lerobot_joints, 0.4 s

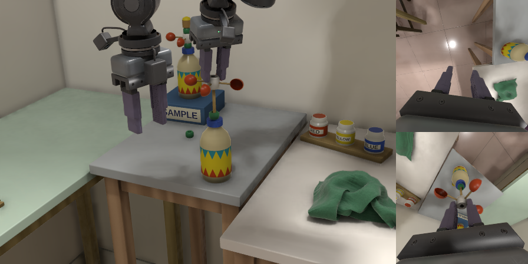R joints 12 24 -72 111 38 -100 76, 308 -76 242, 18 -16 -97, 67 74 0, 25. L joints 64 35 -107 107 -64 -30 -42, 328 153 223, 0 0 -100, -34 -94 0, 44. Torso joints 756. Base. Camera -145 859 571, 43 -81 -40, -89 -45 -4
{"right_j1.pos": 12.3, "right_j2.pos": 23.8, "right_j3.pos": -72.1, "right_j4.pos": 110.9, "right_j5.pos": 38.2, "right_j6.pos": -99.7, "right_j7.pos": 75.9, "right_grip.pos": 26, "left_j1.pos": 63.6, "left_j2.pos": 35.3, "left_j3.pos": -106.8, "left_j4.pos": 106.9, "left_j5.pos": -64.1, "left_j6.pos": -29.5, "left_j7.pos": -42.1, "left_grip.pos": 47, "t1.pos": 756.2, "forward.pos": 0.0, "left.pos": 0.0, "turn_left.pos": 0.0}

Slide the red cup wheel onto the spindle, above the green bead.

{"right_j1.pos": 7.5, "right_j2.pos": 21.0, "right_j3.pos": -68.6, "right_j4.pos": 103.5, "right_j5.pos": 38.3, "right_j6.pos": -92.0, "right_j7.pos": 72.7, "right_grip.pos": 17, "left_j1.pos": 63.6, "left_j2.pos": 35.3, "left_j3.pos": -106.8, "left_j4.pos": 106.9, "left_j5.pos": -64.1, "left_j6.pos": -29.5, "left_j7.pos": -42.2, "left_grip.pos": 47, "t1.pos": 756.2, "forward.pos": 0.0, "left.pos": 0.0, "turn_left.pos": 0.0}
